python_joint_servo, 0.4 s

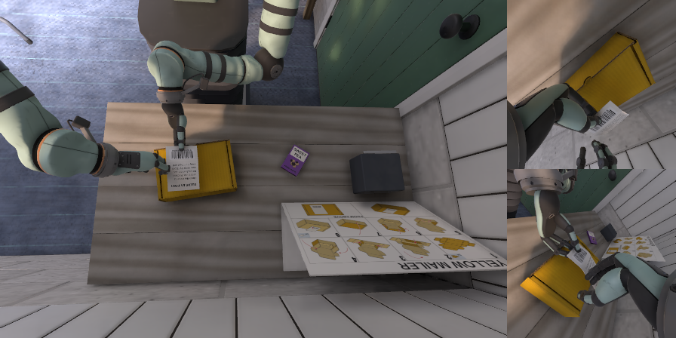R joints 122 39 -136 81 -1 44 68, 551 -70 913, 7 1 -100, -8 100 0, 22, tips 13 22 105, 18 56 105, 4 57 105. L joints 39 4 -52 109 15 -116 -68, 490 -13 885, 99 16 1, -5 20 98, 0, tips 12 -33 104, 15 -40 105, 3 -41 104. Torso joints 213. Base. Camera 671 124 1500, -20 7 -98, 1 100 7
right.servo_j([2.128, 0.689, -2.376, 1.421, -0.021, 0.760, 1.182])
right.gripper.move(0.022)
right.move_thumb(0.013, 0.022, 0.105)
right.move_index(0.018, 0.056, 0.105)
right.move_middle(0.004, 0.057, 0.105)
left.servo_j([0.673, 0.073, -0.905, 1.895, 0.267, -2.029, -1.193])
left.gripper.move(0.000)
left.move_thumb(0.012, -0.033, 0.104)
left.move_index(0.015, -0.040, 0.105)
left.move_middle(0.003, -0.041, 0.104)
torso.move(0.213)
base.move(0.000, 0.000, 0.000)

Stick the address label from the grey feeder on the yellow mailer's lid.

right.move_thumb(0.013, 0.023, 0.105)
right.move_index(0.018, 0.056, 0.106)
left.servo_j([0.672, 0.079, -0.905, 1.896, 0.268, -2.024, -1.194])
left.move_thumb(0.017, -0.051, 0.096)
left.move_index(0.017, -0.035, 0.103)
left.move_middle(0.004, -0.036, 0.101)
